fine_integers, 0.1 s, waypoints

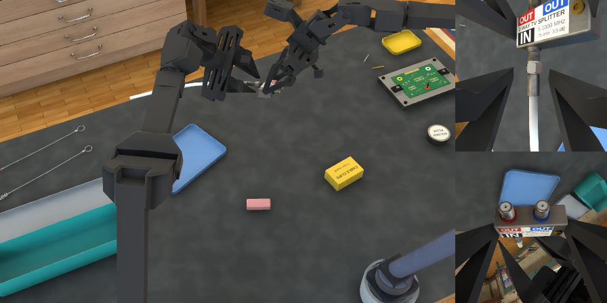R 407 13 217, 23 62 -75, -64 68 36, 54. L 446 33 195, -13 -61 -78, -63 66 -41, 30. Camera -284 455 1007, 57 -28 -77, -48 -88 -4
40735,1331,21701,-8057,24654,7610,5407,44585,3305,19482,8451,-25455,8135,3046

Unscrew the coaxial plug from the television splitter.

40385,1523,21501,-8084,24704,8073,4455,44585,3306,18882,8347,-25515,8530,3005
